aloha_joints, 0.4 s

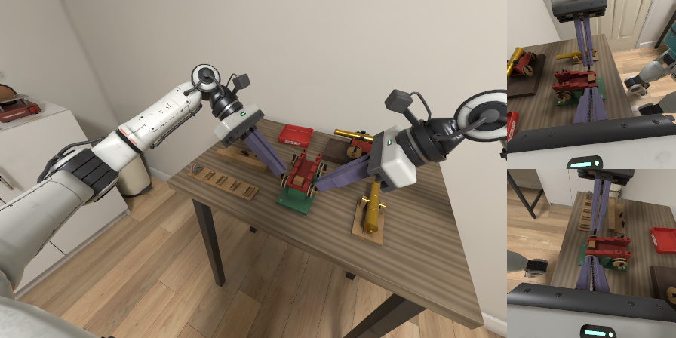R joints 87 34 -78 93 -74 63 -27, 511 10 83, 8 65 -75, 99 -12 0, 6. L joints 67 38 -47 77 -71 91 -60, 524 116 84, -9 -75 -66, -99 12 0, 6. Torso joints 209. Base. Head 22 39. Camera 149 32 389, 72 29 -63, 37 -93 0
[1.176, 0.661, -0.814, 1.343, -1.234, 1.585, -1.049, 0.04, 1.526, 0.596, -1.369, 1.620, -1.287, 1.099, -0.479, 0.04, 0.209, 0.000, 0.000, 0.000, 0.384, 0.682]

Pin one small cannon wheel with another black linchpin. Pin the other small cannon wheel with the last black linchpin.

[1.165, 0.662, -0.816, 1.343, -1.238, 1.578, -1.058, 0.00, 1.518, 0.596, -1.372, 1.621, -1.293, 1.092, -0.482, 0.00, 0.209, 0.000, 0.000, 0.000, 0.385, 0.682]
